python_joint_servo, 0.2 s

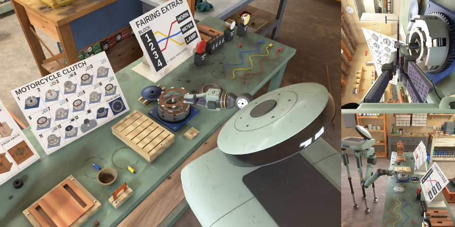R joints 89 47 -51 121 101 -70 -118, 693 -140 939, 73 66 -20, -15 -14 -98, 3. Torso joints 547. Base. Camera -126 378 1837, 62 -32 -72, -47 -88 -1
arm.servo_j([1.555, 0.814, -0.898, 2.104, 1.765, -1.216, -2.066])
arm.gripper.move(0.003)
torso.move(0.547)
base.move(0.000, 0.000, 0.000)

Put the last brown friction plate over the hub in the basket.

arm.servo_j([1.561, 0.809, -0.905, 2.104, 1.762, -1.220, -2.074])
arm.gripper.move(0.000)
